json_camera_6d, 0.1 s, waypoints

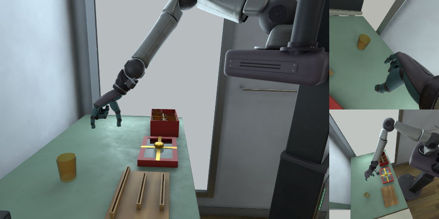R -223 57 786, -3 96 28, -96 5 -28, 53, tips 15 0 124, 15 93 125, 6 44 74, -10 40 66, -22 39 59. Base. Camera 1210, 3 -96 -28
{"arm": {"position": [-0.223, 0.057, 0.786], "rotation": [0.281, 0.281, -0.918, -0.959, 0.053, -0.278], "gripper": 0.053, "thumb": [0.015, 0.000, 0.124], "index": [0.015, 0.093, 0.125], "middle": [0.006, 0.044, 0.074], "ring": [-0.010, 0.040, 0.066], "little": [-0.022, 0.039, 0.059]}, "base": [0.000, 0.000, 0.000]}

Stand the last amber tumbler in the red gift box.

{"arm": {"position": [-0.288, 0.094, 0.666], "rotation": [0.101, 0.282, -0.954, -0.994, -0.003, -0.106], "gripper": 0.054, "thumb": [0.015, 0.000, 0.124], "index": [0.015, 0.093, 0.126], "middle": [0.006, 0.044, 0.074], "ring": [-0.010, 0.040, 0.066], "little": [-0.021, 0.039, 0.058]}, "base": [-0.001, 0.000, 0.000]}
